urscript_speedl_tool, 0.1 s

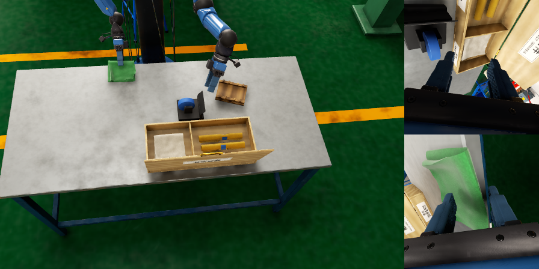R -321 1445 1202, 10 65 -75, -9 76 64, 52. L 128 1233 917, -28 78 -56, 14 -55 -82, 53. Base. Camera 2312, 7 88 48, 100 -8 0

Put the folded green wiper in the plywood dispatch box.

speedl(in_tool([0.001, -0.003, -0.012, 0.00, 0.00, 0.00]), a=5) # right
rq_move(114) # right
speedl(in_tool([0.000, 0.000, 0.000, 0.00, 0.00, 0.00]), a=5) # left
rq_move(112) # left
set_base([0.000, 0.000, 0.00])
